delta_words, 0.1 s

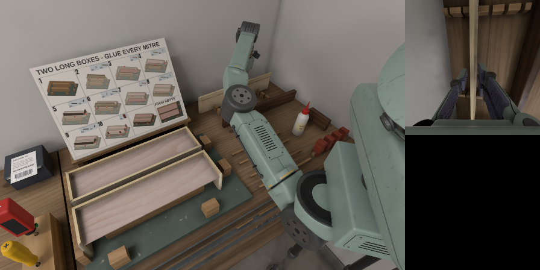R 160 590 920, -6 99 12, 49 14 -86, 22. Base. Camera 693, -1 71 70, 100 1 0

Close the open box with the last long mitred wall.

R down 8 away 1 tipaway 0 B500500500
